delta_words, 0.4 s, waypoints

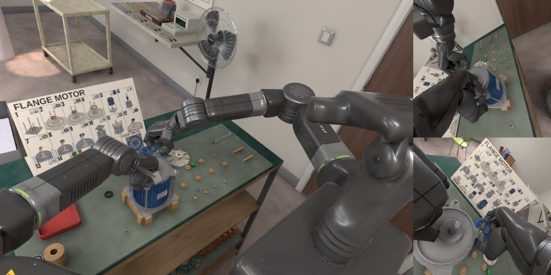R -56 621 662, 2 100 -1, -87 2 50, 0, tips 17 35 105, 20 57 109, 6 44 65, -9 41 58, -21 40 52. L -71 621 521, 1 100 2, -42 2 -91, 0, tips 17 -35 105, 19 -55 107, 7 -43 65, -9 -41 58, -21 -40 52. Base. Camera 1664, 11 62 77, 99 -17 0

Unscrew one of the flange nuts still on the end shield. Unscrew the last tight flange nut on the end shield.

R left 2 near 1 ccw 31 tipleft 1 open 1t501509496i500488492m500501498r499501499l500500500 L right 1 down 1 near 2 ccw 30 open 1t503489495i502509496m500500499r499500499l500500500 B500500500
